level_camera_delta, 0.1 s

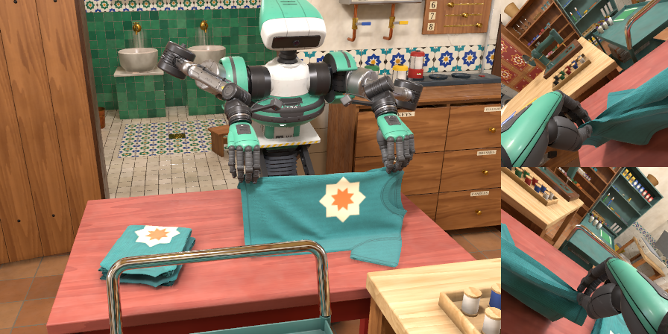R -4 467 1132, 2 99 -15, 16 -15 -98, 0, tips 16 43 122, 21 58 125, 4 55 125, -12 51 122, -28 53 109. L 354 468 1194, 2 99 -13, -17 14 98, 0, tips 17 -44 122, 21 -60 126, 4 -59 125, -12 -55 122, -28 -56 109. Base. Camera 644, -1 36 93, 100 1 0

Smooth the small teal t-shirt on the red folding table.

R498510512491500498500t503524488i499483493m500494497r500501500l500500500 L498510513492500499499t502478489i499517493m500507497r500501499l500500500
